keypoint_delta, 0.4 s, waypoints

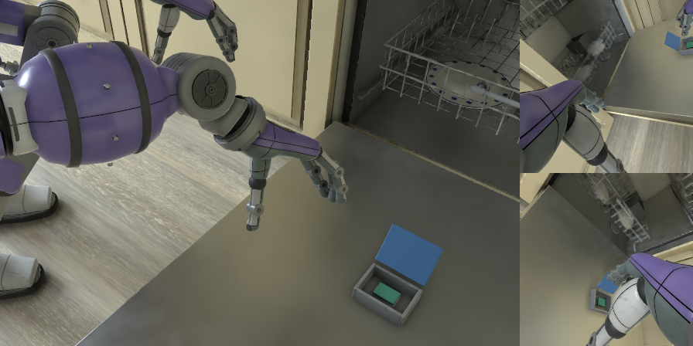R 45 524 495, 15 94 -31, 86 3 52, 96, tips 15 -12 123, 21 106 124, 4 106 125, -13 107 122. L -104 469 776, 0 100 0, -99 0 -13, 96, tips 15 12 123, 21 -106 124, 4 -106 125, -13 -107 122. Camera 892, 0 69 73, 100 -1 0

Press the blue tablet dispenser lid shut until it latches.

R619543503545477457517489493t500500500 L500500500
